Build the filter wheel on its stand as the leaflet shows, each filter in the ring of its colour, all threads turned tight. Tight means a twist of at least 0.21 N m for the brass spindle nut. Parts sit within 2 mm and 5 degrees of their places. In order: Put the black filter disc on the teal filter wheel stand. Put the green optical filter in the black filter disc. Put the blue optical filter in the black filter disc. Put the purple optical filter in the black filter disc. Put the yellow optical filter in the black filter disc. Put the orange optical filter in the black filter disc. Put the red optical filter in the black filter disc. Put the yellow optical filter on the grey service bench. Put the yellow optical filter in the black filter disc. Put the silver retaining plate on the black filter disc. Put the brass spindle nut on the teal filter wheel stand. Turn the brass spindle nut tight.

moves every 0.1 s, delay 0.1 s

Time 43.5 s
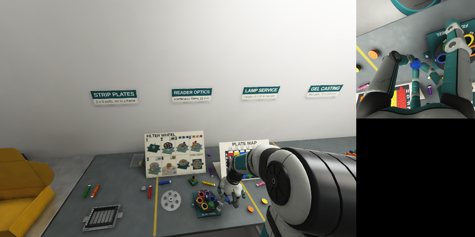C527 R563668349501600500459500591022t500483646i591470645m511515646r488516646l411471645e547540272 E494527

R465488506
R478499506
R490505505i498500500r510486491
R497504502
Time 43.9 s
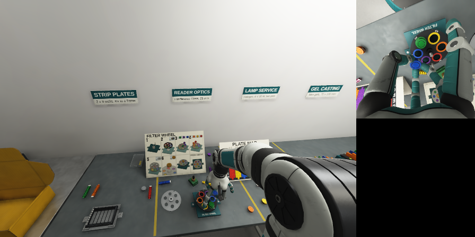C527 R550664352501600500459501591022t500483645i592470644m511515646r488516646l411471645e546540272 E494527

R500500500i497501501
hold
hold
R501505499
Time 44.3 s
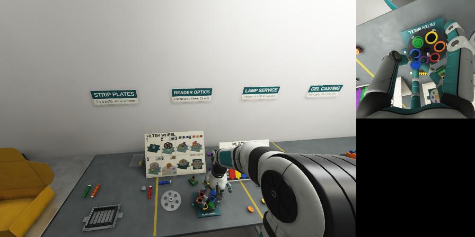C527 R549665352500600500459501591022t500483645i589471645m511515646r489516645l411471645e546540272 E494527

R501510498
R501513498
R501514499
R501513499
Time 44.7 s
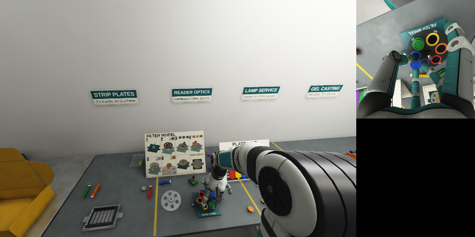C527 R549670352500600499459501591022t500483645i589471645m511515646r489516645l411471645e546540276 E494527

R500511499
R500508499
R501505499
R501503499
